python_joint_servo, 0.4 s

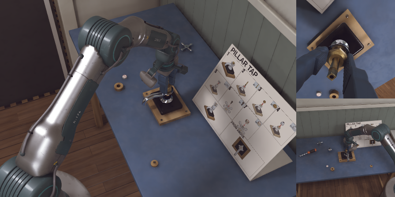R joints -12 53 79 0 48 -89, 673 137 938, 0 0 -100, -98 -20 0, 36. Torso joints 270. Base. Camera -28 -489 2000, 45 46 -77, 71 -71 -1
arm.servo_j([-0.209, 0.923, 1.378, -0.002, 0.838, -1.557])
arm.gripper.move(0.036)
torso.move(0.270)
base.move(0.000, 0.000, 0.000)

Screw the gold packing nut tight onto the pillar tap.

arm.servo_j([-0.226, 0.934, 1.357, 0.002, 0.842, -0.638])
arm.gripper.move(0.026)
